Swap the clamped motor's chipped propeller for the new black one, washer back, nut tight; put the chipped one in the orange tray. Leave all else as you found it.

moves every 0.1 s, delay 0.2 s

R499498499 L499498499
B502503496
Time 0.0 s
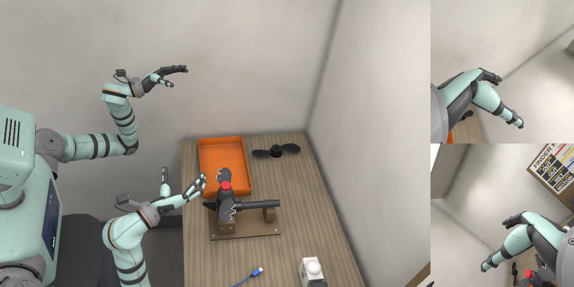C546 R479667386524483596597497475081t513490603i518589604m503590605e443745325 L470650467594483469468496405081t513510603i518411604m503411605e414729473

R499499499 B509511487
B518521475
B526531463
B533539454
B538543448
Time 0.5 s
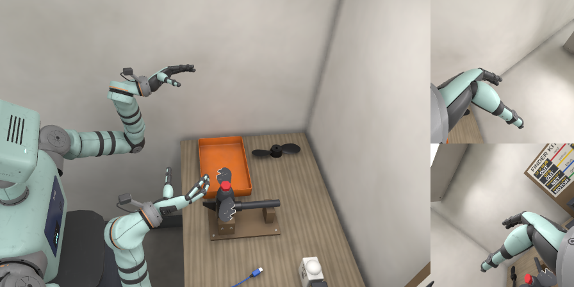C546 R483666385529482594595497470081t513490603i518589604m503590605e444745327 L479649467592483464463496407081t513510603i518411604m503411605e421729477

B540545445
B539545446
B536542449
B531536456
B524528466
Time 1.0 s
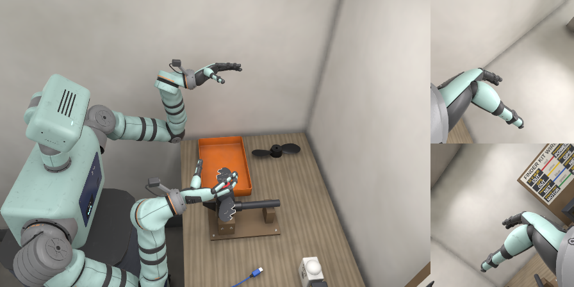C546 R502667390547483587588498452081t513490603i518589604m503590605e450745339 L514650471583483446445496417081t513510603i518411604m503411605e457729489

B516519478
B507509490
L494496496
hold
hold
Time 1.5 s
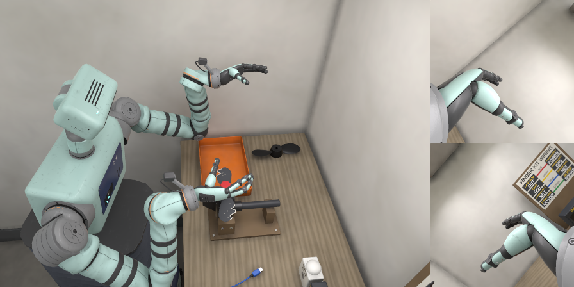C546 R511667389555483582583498444081t513490603i518589604m503590605e455745344 L530651469577483439438496422081t513510603i518411604m503411605e479728493

hold
hold
hold
hold
hold
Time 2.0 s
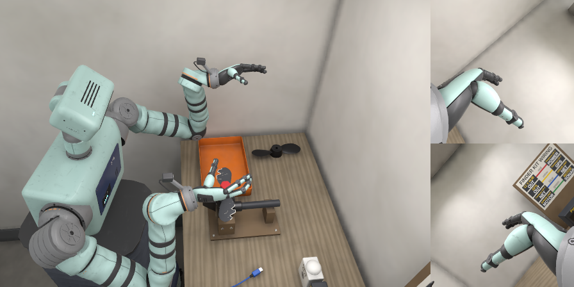C546 R510667389555483582583498444081t513490603i518589604m503590605e455745344 L529650469578483439438496422081t513510603i518411604m503411605e478729493

hold
Ri498500500m500490501
Ri497500500m500463490
Ri496500500m501451469
Ri497500500m502464462
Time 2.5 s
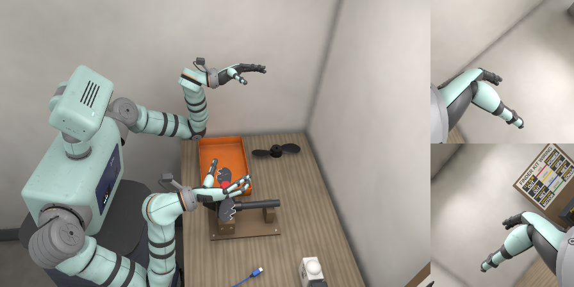C546 R510667389555483582583497444081t513490603i517589604m503583606e455745344 L529650469577483439438496422081t513510603i518411604m503411605e478729493

Rm501484472
hold
Rm500498494
Rm500500496
R500501497498500501500t500505501i500496501e501498492
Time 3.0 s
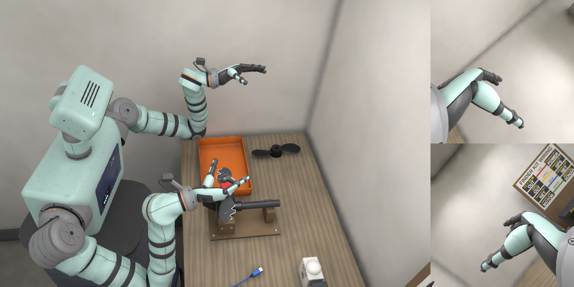C546 R510667389555483582583497444061t513490603i513589604m505537566e455745344 L529650469577483439438496422081t513510603i518411604m503411605e478729493

R502504492494501502500t500509500i499491499e502495481
R504508487490502504500t500511496i500488494e502493476
R506512483487502506500t500512489i500486487e501491474
R507515480484502507500t500511487i500489488
R507515479483502508500t500511491i500491493
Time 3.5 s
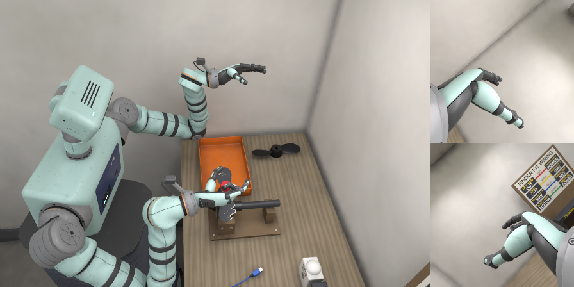C546 R512670385557495582582495443043t513501602i513576601m505537563e455743338 L529650469577483439438496422081t513510603i518411604m503411605e478729493

R507515480483503508500t500503499i500499500m500500499
R508515481483503507500t501512498i502489497m500500497
R508515480483503506500t500501498i500497499m501500500
R508515480482503507500t500500498m500500501
R508516481482503507500t500499499
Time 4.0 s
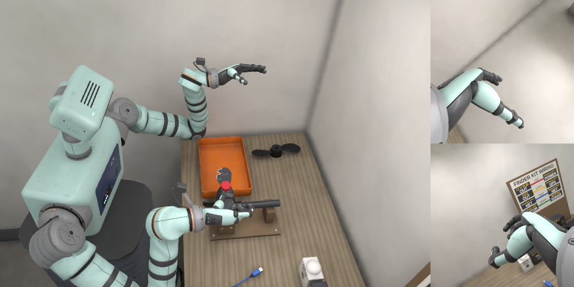C546 R517681374559528576580487442021t514515592i514561591m505537561e455738324 L529650469577483439438496422081t513510603i518411604m503411605e478729493

R508516482483503506500
R508516481483503506500
R508515481482503506500
R508515482482503506500
R508516482483503506500
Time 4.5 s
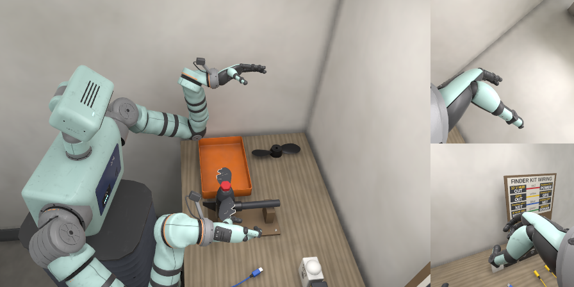C546 R522691363558558558579478443022t514515590i514563591m505537563e453732314 L529650469577483439438496422081t513510603i518411604m503411605e478729493

R508517482483504505500
R508516482482504505500
R508516482482503505500
R509516482483503505500
R509517482483504504500
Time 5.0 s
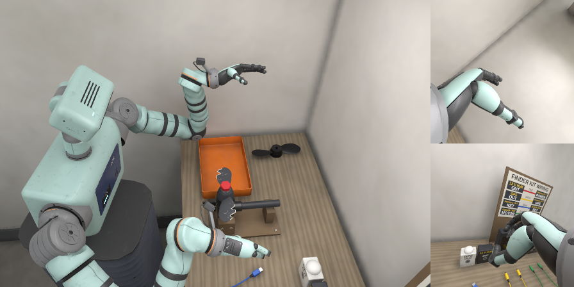C546 R527702352554579531578467447022t514515590i514563591m505537563e452728309 L529650469577483439438496422081t513510603i518411604m503411605e478729493

R508517483482503504500
R507515485484503504500
R505511488488503503500
R503506493492501502500
R500501497
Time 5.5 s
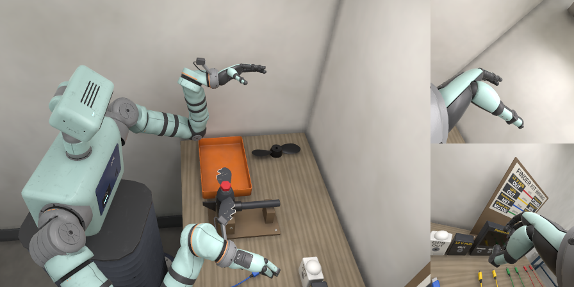C546 R532712342548588501579458455022t514515590i514563591m505537563e451725305 L529650468577483439438496422081t513510603i518411604m503411605e478729493

R499499499499500500500
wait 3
R498498501
R498497501
R498497501
hold
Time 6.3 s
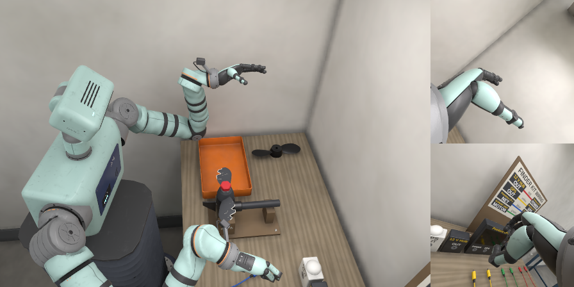C546 R533713340547588496579456456022t514515590i514563591m505537563e451725305 L529650469577483439438496422081t513510603i518411604m503411605e478729493

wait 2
L499498499501500500500
L500498498503499499500
L501497496507498498500e500500500
L502495493512496496500e501499499
L504494490516495495500e502498499
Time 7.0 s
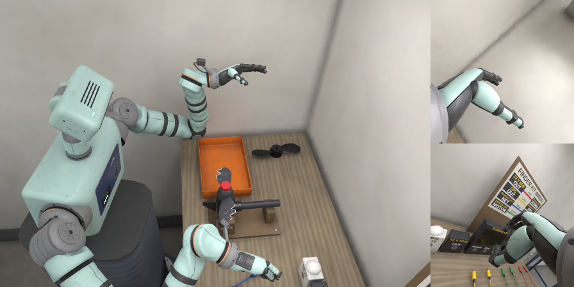C546 R532713340547588496579456456022t514515590i514563591m505537563e451725305 L529650468578485439439499421081t513510603i518411604m503411605e478729493

L505494487520494494500e502497500
L505493485525491493500e502496501
L505493482530489491500e502496501
L505493479534488490500e502496501
L505493476538486489500e503495501
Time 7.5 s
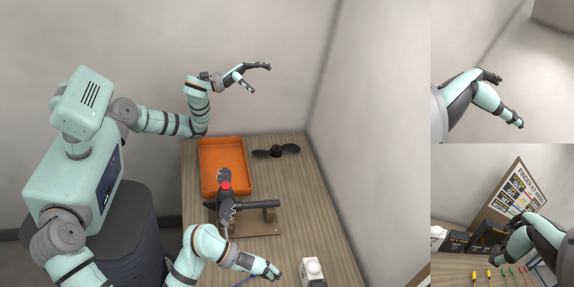C546 R532713340547588496579456456022t514515590i514563591m505537563e451725305 L533648461585498447451537421081t513510603i518411604m503411605e479727493

L504493473542483487500e503494501
L502494469547480485500e502494501
L499495466551477483500e502493502
L495497462555473480500e503493503
L492501457558470477500e503494503
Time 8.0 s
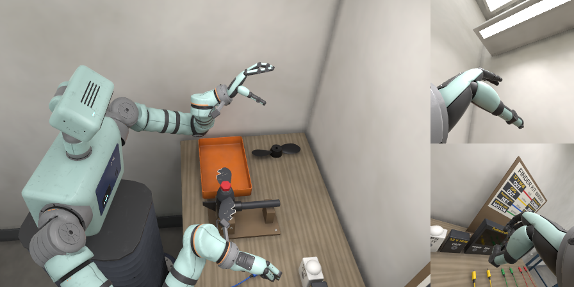C546 R532713340547588496579456456022t514515590i514563591m505537563e451725305 L536645447598506482488593466081t513510603i518411604m503410605e481723493

L488505452560468473500e502493503
L483511448561466469500e502492504
L478520443562464464500e502492504
L474531439562463458500e502492504
L470544437562464452500e502492505
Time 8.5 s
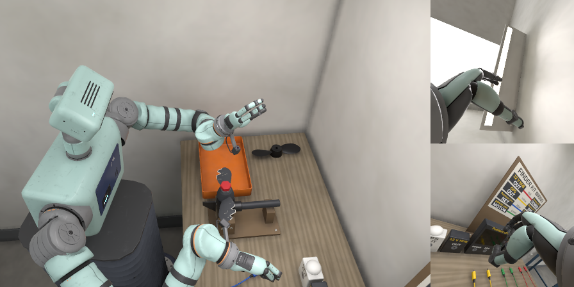C546 R532713340547588496579457456022t514515590i514563591m505537563e451725305 L529647422584450522519564574081t513510603i518411604m503410605e483719494

L468558439561467446500e502491506
L469569445558470441500e502490505
L473572454553474437500e503489502
L480567464547479436500e504488499
L488558472541484436500e506485497
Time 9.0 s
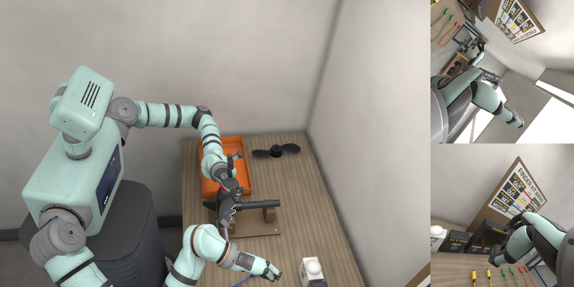C546 R532713340547588496579456456022t514515590i514563591m505537563e451725305 L511677388499409460463463585081t513510603i518411604m503410605e484716495

L492550477539489436500e510477495
L491543483541497438500e513459495
L487532494543505448500e513438497
L486521509542507461500e508425500
L490514522539505469500e501424502
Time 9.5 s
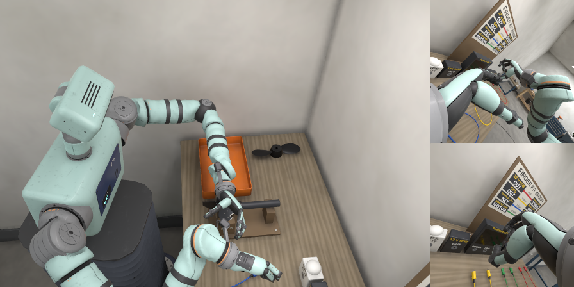C546 R533713340547588496579457456022t514515590i514563591m505537563e451725305 L504710373450503414414492550081t513510603i518411604m503410605e488706494

L496509531536503473500e494429502
L502505537534502476500e489437501
L505500541532501479500e484443504
L506496542529500482500e482451504
L506492541526499484500e481458504
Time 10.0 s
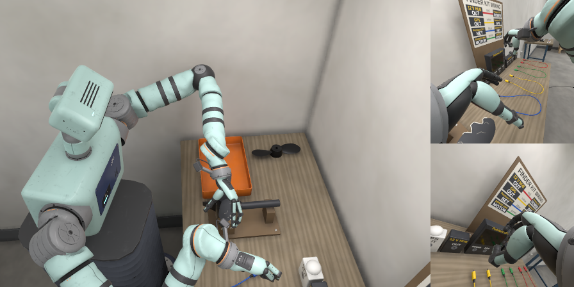C546 R532713340547588496579456456022t514515590i514563591m505537563e451725305 L503719389468579447416503555081t513510603i518411604m503410605e487670496

L505489539523499487500e481465504
L503488536520498490500e482471504
L502489532516498492500e484478504
L500490527513498494500e486482503
L499491521511498495500
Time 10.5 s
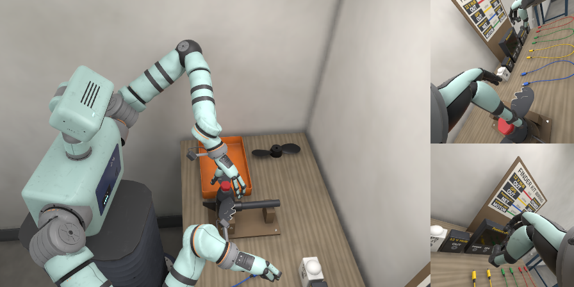C546 R532713340547588496579456456022t514515590i514563591m505537563e451725305 L508715412493599485416502554081t513510603i518411604m503410605e476649500

L499493515508499497500
L499495509505499499500
hold
hold
L498499500
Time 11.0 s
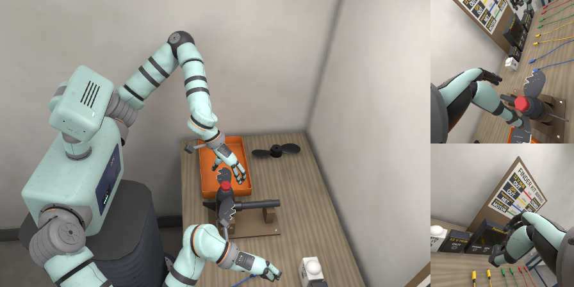C546 R532713340547588496579457456022t514515590i514563591m505537563e451725305 L509712422500600500414500552081t513510603i518411604m503410605e470643502

hold
L498500500t500497501i500503501m500503500
L498505500500496499500t500492501i500509501m500509500
L498511500500492499500t500488501i500511501m500512500
L497516500500488500500t500488500i500512500m500512500
L497519500499487500500t500489500i500511500m500512500
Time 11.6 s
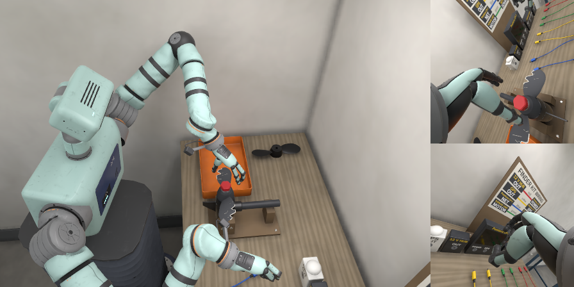C546 R532713340547588496579456456022t514515590i514563591m505537563e451725305 L508714422500600500412500548075t513505605i518418606m503416605e471643501

L498519501500492500500t500496500i500500499m500503500
L499517501t500484499i500509499m500506499
L499514501t500497500i500502500m500503500
L498511501t500491499i500507500m500504500
L498505500t502474493i500519497m500512498
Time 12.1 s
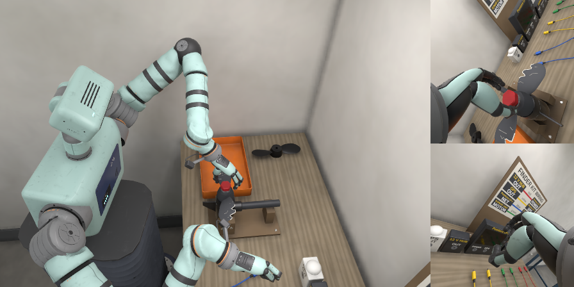C546 R532713340547588496579457456022t514515590i514563591m505537563e451725305 L508725422500600500406500535045t513488605i518431605m504429605e476645496

L499501500t500502500i500501500m500501500
Lt499509501
Lt499511501i500491501
Lt500505500i500496500
Li500499500
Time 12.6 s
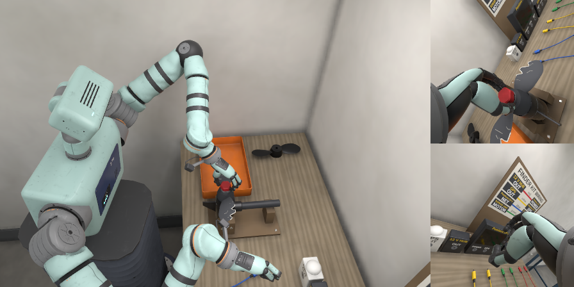C546 R532713340547588496579456456022t514515590i514563591m505537563e451725305 L507727422500600500406500535041t513487604i518434605m504433605e477647495

L498497501t500499500
L498496501
hold
hold
hold
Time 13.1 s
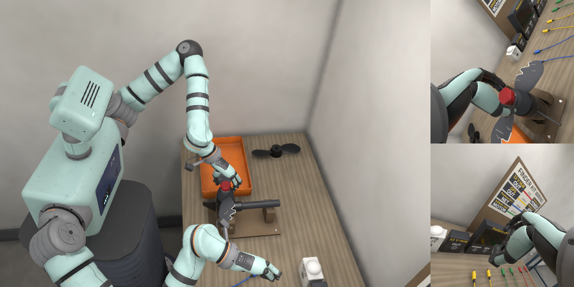C546 R532713340547588496579456456022t514515590i514563591m505537563e451725305 L507727422500600500406500535044t513489604i518432605m504432605e477647496

Lt500494500i500506500m500506500
Lt500488500i500512500m500511500
Lt500488500i500512500m500512500
Lt500499500i500501500m500501500
Lt501491498i500505499m500501499
Lt502478493i499513496m500505498
Lt503469487i499520493m500510496
Lt503470488
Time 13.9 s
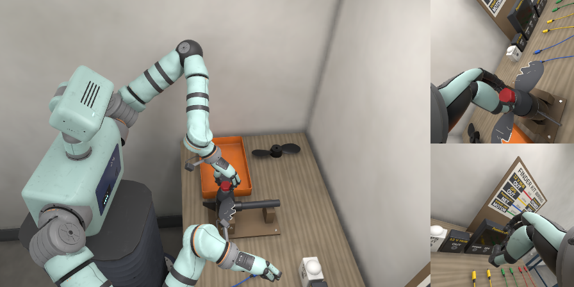C546 R532713340547588496579457456022t514515590i514563591m505537563e451725305 L507727422500600500406500535028t513481605i518441606m503440605e477647496

Lt503469487i499522492m501512496
hold
L500498501499495499500
L500498501499488499500
L500499500500483500500
L500499500500481500500
L500498501500481500500
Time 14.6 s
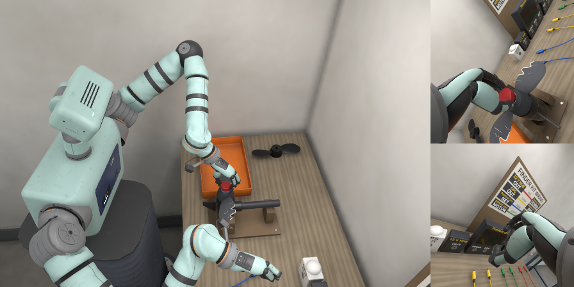C546 R532713340547588496579456456022t514515590i514563591m505537563e451725305 L507727422500600499404501527026t512480604i518442605m504441605e477647494

L500498502500481500500t509467487i498519493
L499498502500477500500
L500498503500472500500t513467487i498518493m499513496
L500498504500463500500
L499498504500452500500t516467486
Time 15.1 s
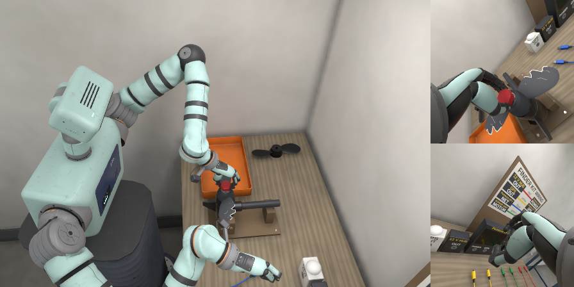C546 R532713340547588497579457456022t514515590i514563591m505537563e451725305 L508727421500600500400500491025t504479603i518444605m504440605e480645484

L499498503500446500500
L499499502500446500500t509467486m501510496
L499499500500461500500
L499499500500483500500
Lt502468487i500521492
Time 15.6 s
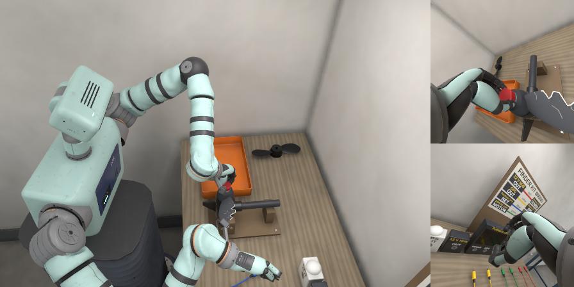C546 R532713340547588496579456456022t514515590i514563591m505537563e451725305 L508727422500600499443500417025t516480604i517442605m502443605e482646466

hold
L500498500500500500500t500470488i499521493
L502498502t500485496i499510498m501505499
L505499507t501500500i499500500m500501500
L509498510t501500500i501499500m500499500
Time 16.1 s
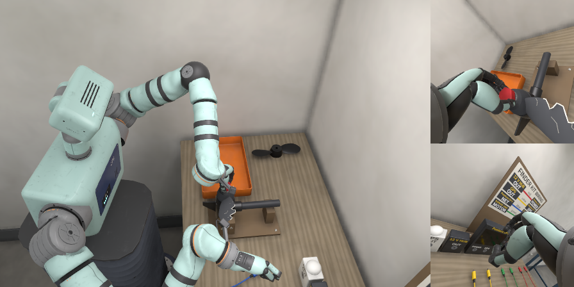C546 R532713340547588496579456456022t514515590i514563591m505537563e451725305 L508727422500600500457500410025t517479604i518442605m502442605e483647464

L513499512t502498499i501496500m500497500
L514499514t501496499i500496500m500496500
L512499516t499496499i500496500m500496500
L508499517500505499500t496503499i500491500m500491500
L504498515500513499500t494507499i500491500m501491500
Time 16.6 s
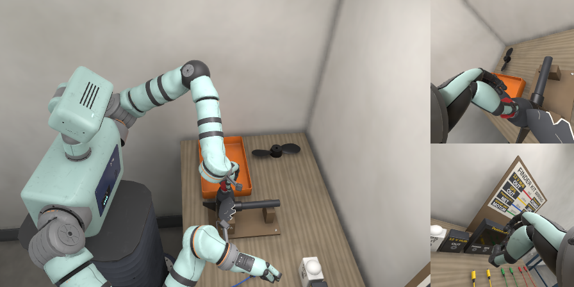C546 R532713340547588497579457456022t514515590i514563591m505537563e451725305 L513727426500600500457499410035t519488605i518440605m502441605e483647467

L499498511501518500500t493507500i500494500
L495498507501519500500t493506500
L491499502500519500500t492506500
L488499497500519500500t493507500
L487499492500515500500t495509500
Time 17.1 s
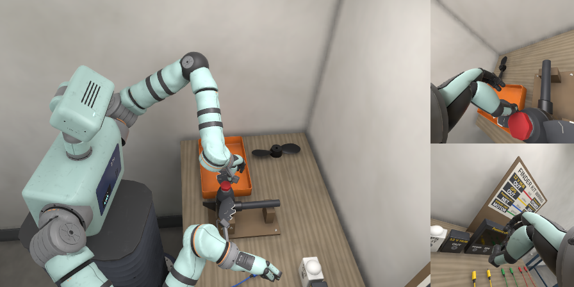C546 R533713340547588497579457456022t514515590i514563591m505537563e451725305 L516726432500600500437500422045t515488604i517431605m503431605e481645476

L487499488t498510500
L491499484t502509500
L497499483t504505500
L505499486t506502501
L511499491500500500500t506499501
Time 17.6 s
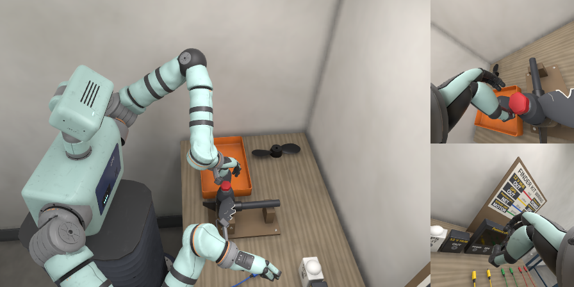C546 R532713340547588496579456456022t514515590i514563591m505537563e451725305 L510726428500600500423500436052t506495604i517430605m503430605e481644476

L514499499t506496501
L515498506t505493501
L513498510500505500500t502491501
L510499512500513500500t500489500
L505499512500518499500t497489500
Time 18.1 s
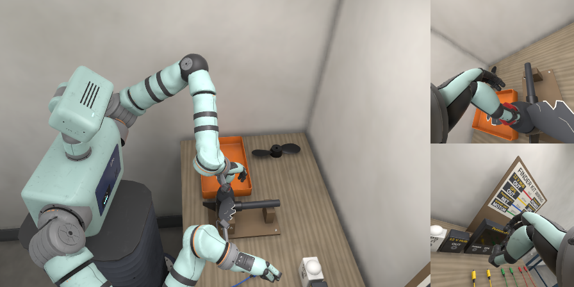C546 R532713340547588497579457456022t514515590i514563591m505537563e451725305 L516726424500600500423500436058t515500604i517430605m503430605e482645472

L499499511500519499500t494491500
L492499508500519500500t493496500
L488499503500519500500t494499500
L485499497500514500500t496504500
L484498494500507500500t499505500
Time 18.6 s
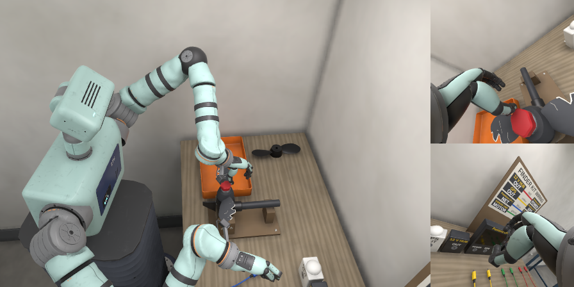C546 R532713340547588496579457456022t514515590i514563591m505537563e451725305 L518726429500600500407500462042t514485604i517430605m503430605e480645483

L486499489t502509500
L490499485t504510500
L497498483t507509501
L506498484t511505501
L513498489t512500501
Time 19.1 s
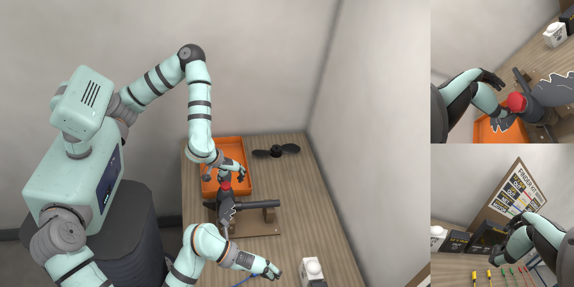C546 R532713341547588496579456457022t514515590i514563591m505537563e451725305 L512727426500600500403500476047t504490603i517430605m503430605e479644483

L517499496t510494501
L517499502499504500500t505492500
L514499506499512500500t501490500
L508498508500517499500t498492500
L502498509500519499500t496495500
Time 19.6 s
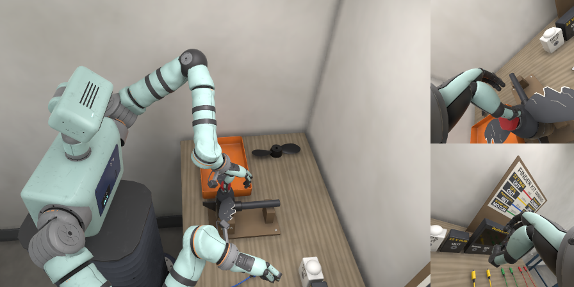C546 R533713340547588497579457456022t514515590i514563591m505537563e451725305 L518726420500600500402500478053t519496604i517430605m503430605e481646480

L496498508500519500500t495498500
L490499507500519500500t494501500
L485499504500514500500t495504500
L482499502t496509501
L482499497t499512501
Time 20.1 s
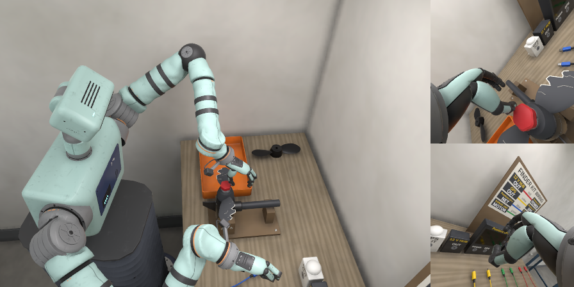C546 R532713340547588497579457456022t514515590i514563591m505537563e451725305 L519726424501600500401501513039t515482604i517430605m503430605e479648492

L483499490500500500500t503514501
L488499489t507513501
Lt510508501
Lt509502500
Lt506499500
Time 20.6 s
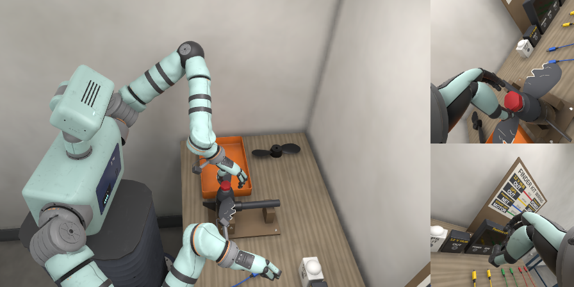C546 R532713341547588496579456456022t514515590i514563591m505537563e451725305 L512726423500600500402500518052t507495604i517430605m503430605e478647492

Lt504497500
Lt502495500
L499499498t500493500
L501499492t499493500
L505499488t498492500
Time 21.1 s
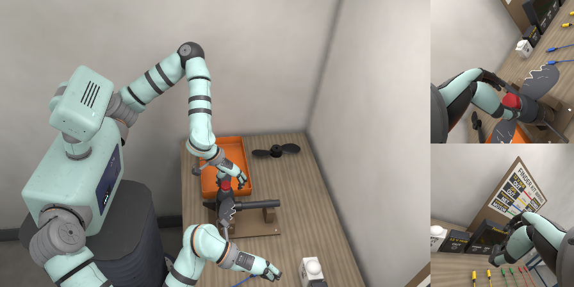C546 R532713340547588496579456456022t514515590i514563591m505537563e451725305 L512726422500600500402500518055t516498604i517430605m503430605e478647491

L511499489t499491501
L516499493t498489501
L517499499499503500500t497488500
L515499506499505500500t495489500
L509498512500505499500t494494499
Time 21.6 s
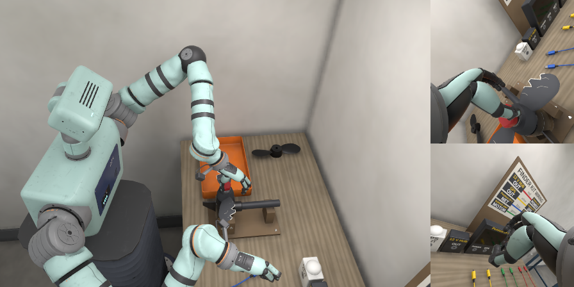C546 R532713340547588497579456456022t514515590i514563591m505537563e451725305 L515726417500600500402500518052t517495605i517430605m503430605e481648487

L502498514500505499500t496499500
L494498513500506500500t499504500
L489498511500505500500t501506500
L485499507500503500500t502507500
L482499502t503510500
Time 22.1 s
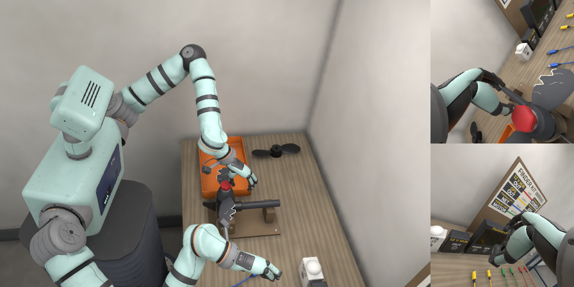C546 R532713340547588496579456456022t514515590i514563591m505537563e451725305 L519726422500600500404500527041t511484604i517430605m503430605e479649494

L482499495t504512500
L485499488t507511500
L492498483t510507501
L500498482t510501501
L509499485t508497501
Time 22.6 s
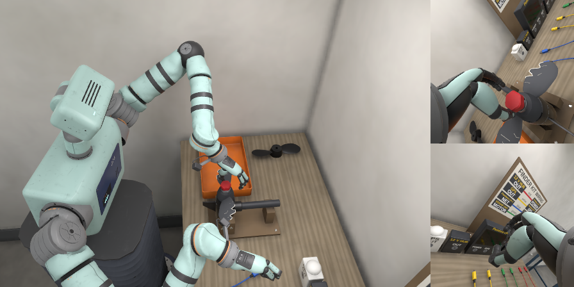C546 R532713341547588496579456457022t514515590i514563591m505537563e451725305 L512726422500600500405500530052t507495603i517430605m503430605e478648495

L514499490t505494500
L515499497500502500500t501492500
L514498504500505499500t498492500
L509498510499505499500t495494500
L504499514499505500500t493497500
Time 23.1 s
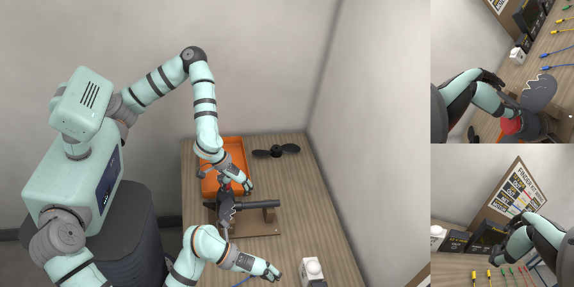C546 R533713340547588497579457456022t514515590i514563591m505537563e451725305 L517726416500600500405500531052t520495604i517430605m503430605e481649489

L497499515500506500500t492500500
L490499514500505500500
L484499510500503500500t496506500
L481500505t498509501
L481500497t501511501
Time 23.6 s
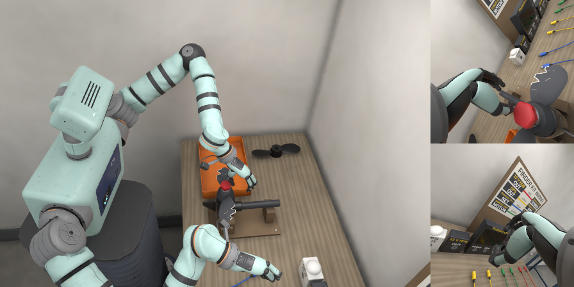C546 R533713340547588497579457456022t514515590i514563591m505537563e451725305 L519726421500600500408500540040t512483604i517430605m503430605e478650497

L484499491t504510501
L491498486t507507500
L498498483t509502501e506497482
L506498484t509497501
L512498487t508492501
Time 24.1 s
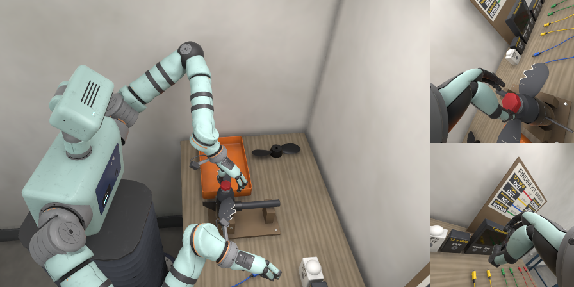C546 R532713341547588496579456456022t514515590i514563591m505537563e451725305 L511726420500600500409500541055t506498604i517430605m503430605e478649496

L516499494500502500500t504488501
L516499501500505499500t499487500
L511499508500505499500t496488500
L505499514499505500500t494493499
L498498515499506500500t494497500
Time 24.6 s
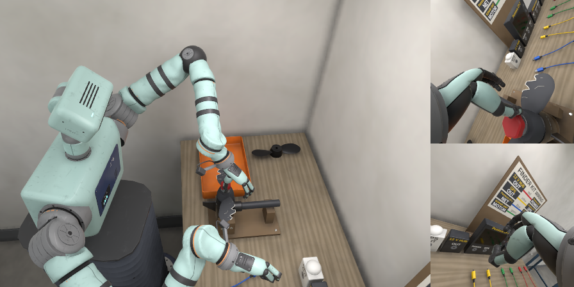C546 R532713340547588497579457456022t514515590i514563591m505537563e451725305 L518726415500600500410500544050t521493605i517430605m503430605e480650491

L492498514500505500500t494501500
L486499511t496505500
L482499506500501500500t498508500
L482499499t501511501
L483499494t504511501
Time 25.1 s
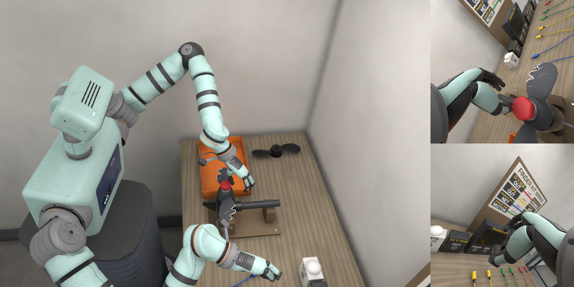C546 R533713340547588496579457456022t514515590i514563591m505537563e451725305 L517726421500600500414500551038t509481603i517430605m503430605e477650499

L489498493t509510501
L495498495t511505501
Lt510501501
Lt507498501
Lt504496500
